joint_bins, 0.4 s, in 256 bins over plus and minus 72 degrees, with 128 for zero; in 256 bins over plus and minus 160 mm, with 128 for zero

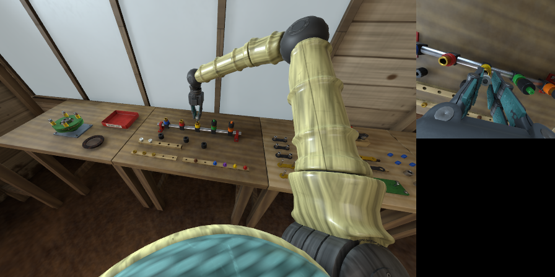R joints 122 30 37 84 126 62 64, 861 -259 149, 0 1 -100, -54 -84 -1, 19. Torso joints 662. Head -22 43. Camera 127 -32 666, 67 -28 -69, -38 -93 0

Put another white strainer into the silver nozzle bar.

125 128 127 128 127 125 129 33 128 128 128
